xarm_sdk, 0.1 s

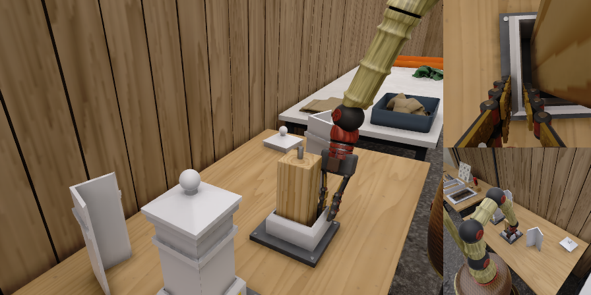R 393 295 816, -6 34 -94, 98 19 0, 15. Base. Camera 21 1013 1388, 68 -60 -42, -68 -74 -5
arm.set_servo_cartesian([393.5, 295.1, 816.5, 179.9, -20.2, 100.7])
arm.set_gripper_position(99)
base.move(0.0, 0.0, 0.0)

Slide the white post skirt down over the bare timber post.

arm.set_servo_cartesian([393.7, 295.0, 815.9, 179.9, -20.2, 100.7])
arm.set_gripper_position(164)
